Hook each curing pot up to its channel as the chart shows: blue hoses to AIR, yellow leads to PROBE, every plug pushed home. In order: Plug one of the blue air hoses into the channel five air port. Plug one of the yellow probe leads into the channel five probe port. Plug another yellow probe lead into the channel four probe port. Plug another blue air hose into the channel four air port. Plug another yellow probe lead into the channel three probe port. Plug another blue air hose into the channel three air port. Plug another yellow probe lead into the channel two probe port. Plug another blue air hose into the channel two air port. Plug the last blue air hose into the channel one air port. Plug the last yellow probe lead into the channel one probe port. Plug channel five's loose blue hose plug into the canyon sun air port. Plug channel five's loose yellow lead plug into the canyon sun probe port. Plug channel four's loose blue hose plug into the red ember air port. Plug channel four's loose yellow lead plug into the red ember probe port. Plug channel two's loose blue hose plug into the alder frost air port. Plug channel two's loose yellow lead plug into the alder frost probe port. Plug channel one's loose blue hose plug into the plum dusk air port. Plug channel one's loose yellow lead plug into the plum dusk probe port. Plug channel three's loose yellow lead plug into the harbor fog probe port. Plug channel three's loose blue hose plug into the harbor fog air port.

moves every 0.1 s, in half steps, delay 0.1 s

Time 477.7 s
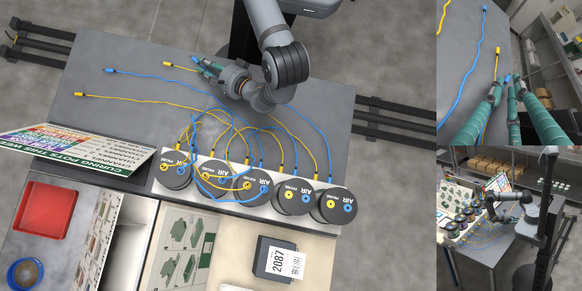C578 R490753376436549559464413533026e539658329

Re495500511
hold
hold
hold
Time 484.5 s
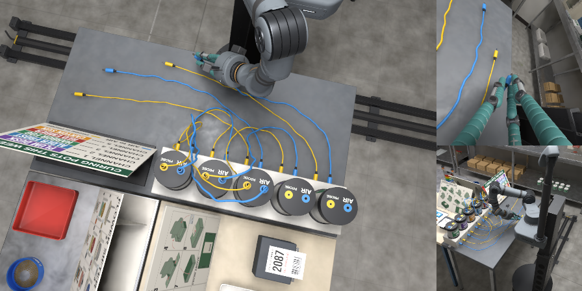C578 R491739374445567550454426549018e531628341

R534422431479508485500e471398560
R534424431477506485500
R536430430477506485500
R540436424479506485500
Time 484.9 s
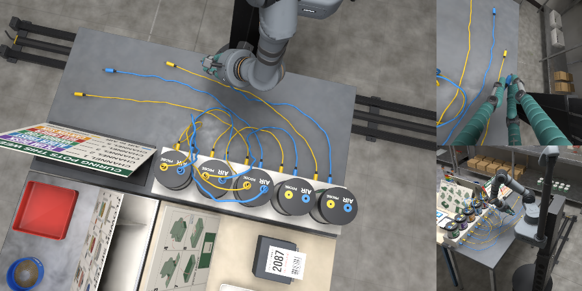C578 R498723360456580540449441562018e525608354

R546442418479506485500
R551448417479508485500
R554452414478506483500
R556454413478506483500
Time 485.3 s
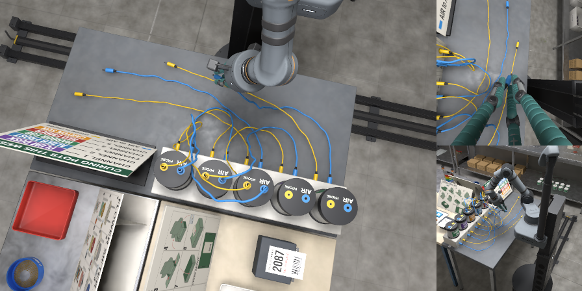C578 R508710343467590528447458573018e524600361

R556454413477506485500
R556456413477506485500
R558456413476506482500
R559456416474506482500
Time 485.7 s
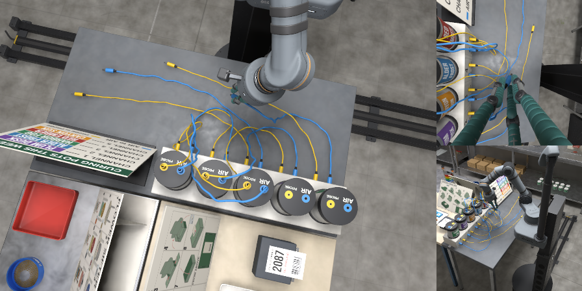C578 R520700324479597514446477581018e525597363

R564458421474506482500
R572462424472508481500
R577466427471508479500
R580468430469508478500
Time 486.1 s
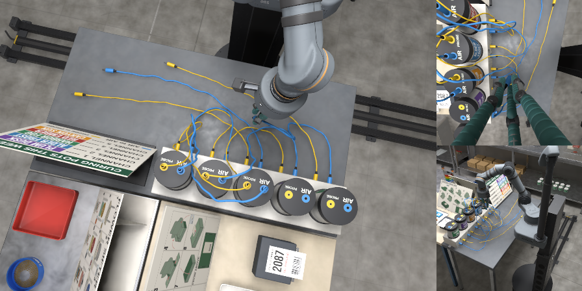C578 R534691307493600496449500586018e527596364

R581468433469508478500
R579470432469508478500
R569480425471506479500
R559492418474506482500e508518481
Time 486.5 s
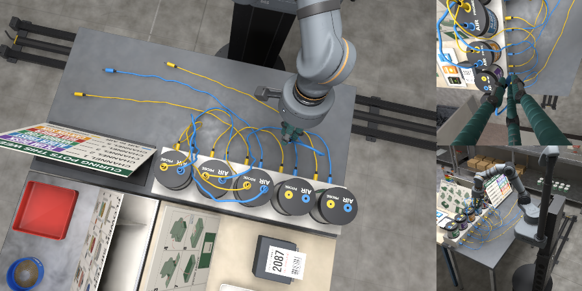C578 R551684292507596474456526586018e529596364

R545506409478506483500
R534518404479504485500
R526528410481504488500
R518536422485504489500
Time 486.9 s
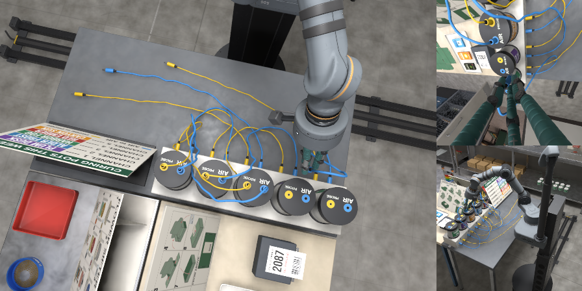C578 R560686273516590460463543582018e532602354

R511540445490502493500
R503540463493502496500
R500534481
R498524493
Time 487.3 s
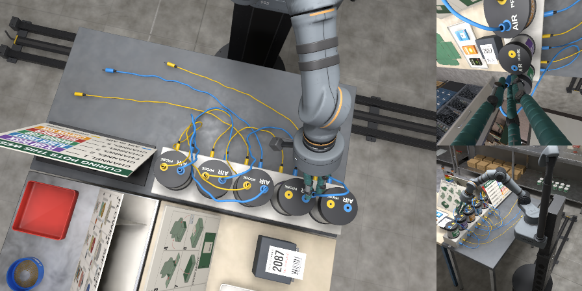C578 R562694262519587454467550580018e533608348

R498512499
hold
hold
hold
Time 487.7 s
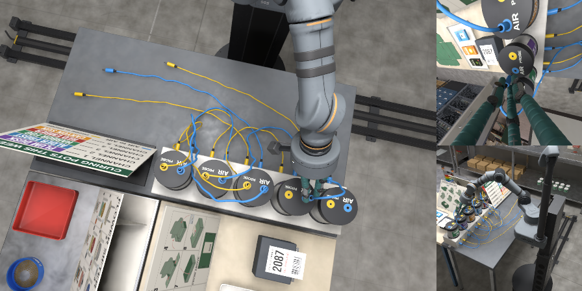C578 R562696261519586453467550580018e533609347

hold
hold
hold
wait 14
R506514500
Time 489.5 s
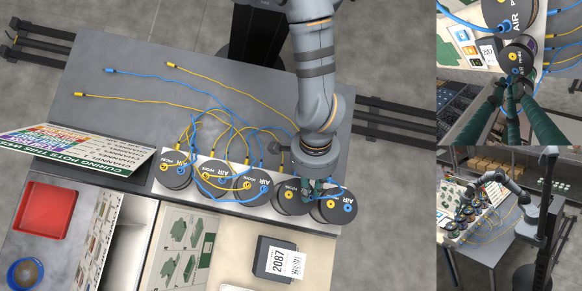C578 R562697261519586454467550580018e533609347

R510528501498500499500
R510526501
R504514501
R500508500
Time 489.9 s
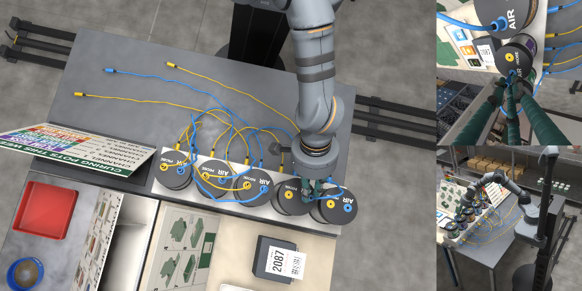C578 R563701261519586453467551579018e534610346

R500508500
R500506500
R499506502
R500506500
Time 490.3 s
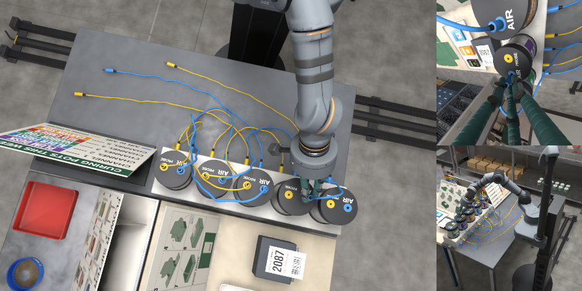C578 R563702261520586453467551579018e534611346

R500508500
hold
hold
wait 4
R500510500
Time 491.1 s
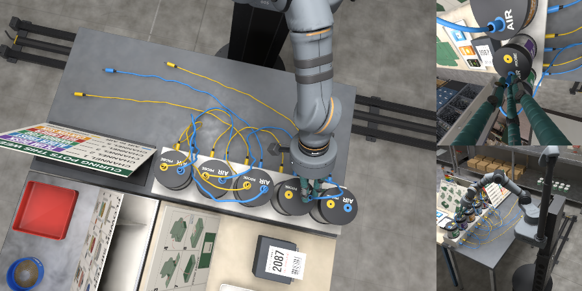C578 R563703261520586452467552579018e534611346

R499518502
R499524502
R499522502
R499522502
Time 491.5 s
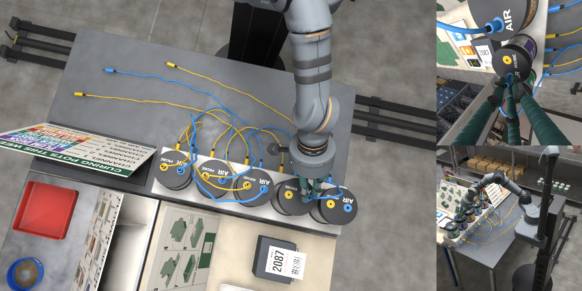C578 R563704262520585451467553578018e534612346

R499524502
hold
R499524502
R499526502
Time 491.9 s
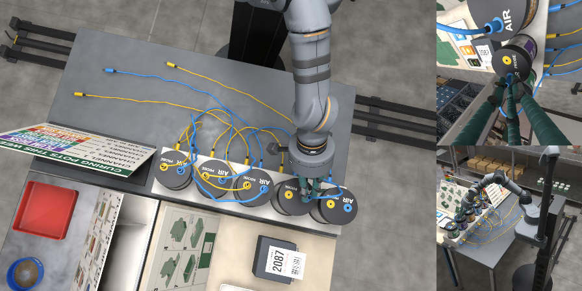C578 R563704262520585451467553578018e534612346

hold
R501524502
hold
R501522504
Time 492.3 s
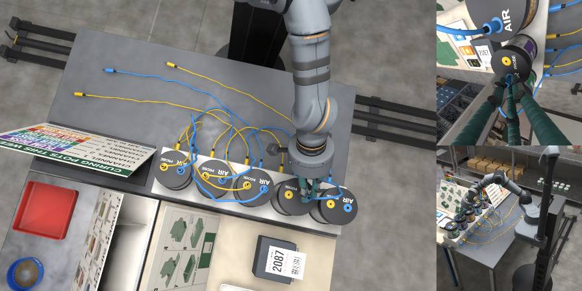C578 R563705261520585451467553578018e534612345

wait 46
R499514502
R499506502506500502510
R499502502
R500498500504500501510
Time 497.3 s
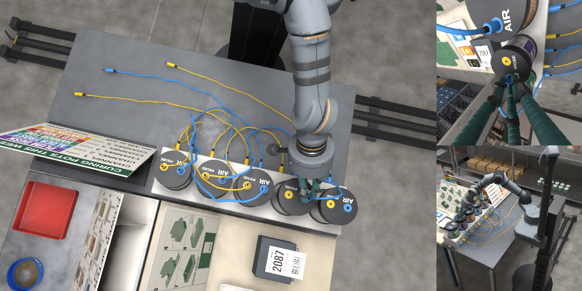C578 R563706262520586452467552579022e534612345

R499490504
R497486510500500500500
R492474519
R487458529
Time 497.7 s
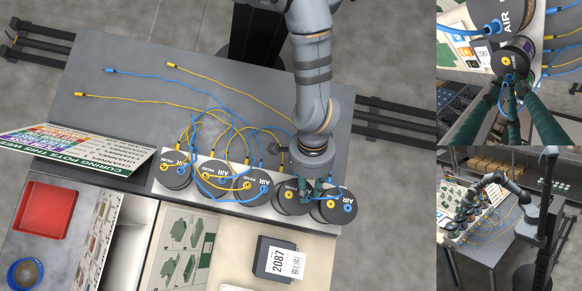C578 R563704263520586453467551579030e533610347

R481448542501498502500
R475444549505498504494
R466456556510496507500
R456472562513492512500
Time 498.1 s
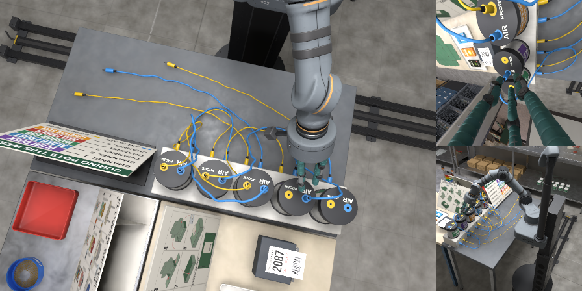C578 R558692272518587454465549580030e529602358

R444494567519490519500
R437510570524488524500
R435518570525486527500
R434518572525486527500
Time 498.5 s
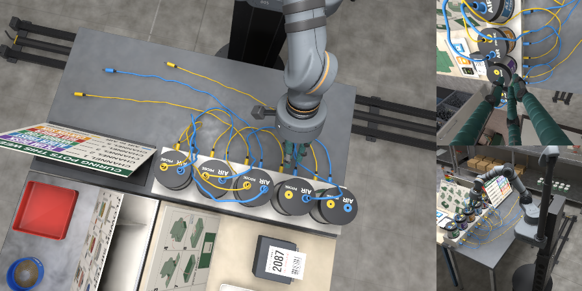C578 R546691287509594468453532582024e526598363

R432518573525486527500
R432518573525486527500
R432518573527488527500
R432518573527488527500
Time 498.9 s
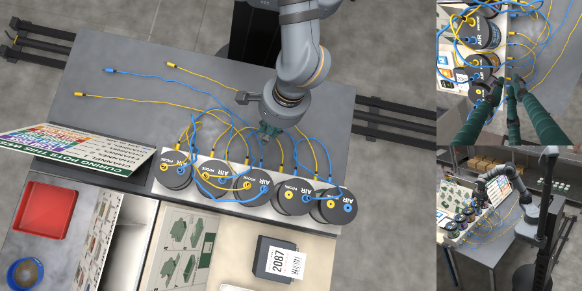C578 R532695303493599485441508580024e525597365

R432518571527486527500
R432518573525486527500
R433520574525486527500
R436524572525486527500
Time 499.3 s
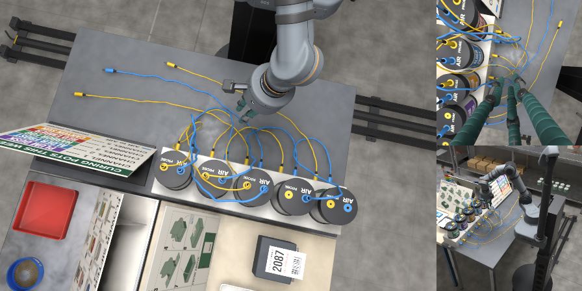C578 R517699318475597501434482573024e524596366

R438534571525488527500
R440546572523488526500
R442554572522488524500
R445560571522488524500e512536466
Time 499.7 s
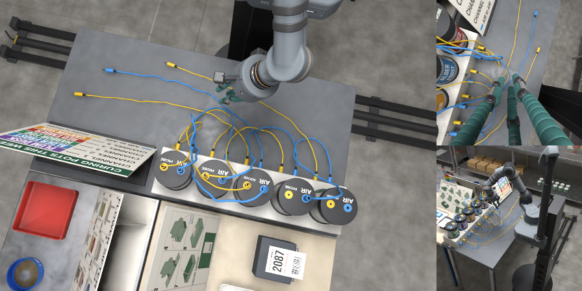C578 R504707334457589514433458561024e526600362

R447562570522488524500
R449562570523488522500
R449560570521488521500
R449560570521488521500
